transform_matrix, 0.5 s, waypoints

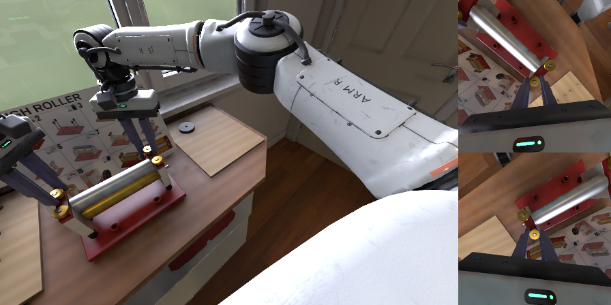R 571 -19 1015, 0 0 -100, 43 90 0, 27. L 524 196 1015, 0 0 -100, -89 45 0, 26. Head -30 45. Camera 140 -41 1363, 61 -35 -71, -50 -87 0
right matrix: -0.903 0.429 -0.003 0.571 0.429 0.903 0.001 -0.019 0.003 0.000 -1.000 1.015; gripper: 0.027
left matrix: -0.452 -0.892 0.001 0.524 -0.892 0.452 0.001 0.196 -0.001 0.000 -1.000 1.015; gripper: 0.026
head: -0.522 0.785

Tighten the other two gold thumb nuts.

right matrix: -0.055 0.998 0.000 0.571 0.998 0.055 0.003 -0.019 0.003 0.000 -1.000 1.015; gripper: 0.000
left matrix: -0.999 -0.034 0.001 0.524 -0.034 0.999 0.000 0.196 -0.001 0.000 -1.000 1.015; gripper: 0.000
head: -0.520 0.785
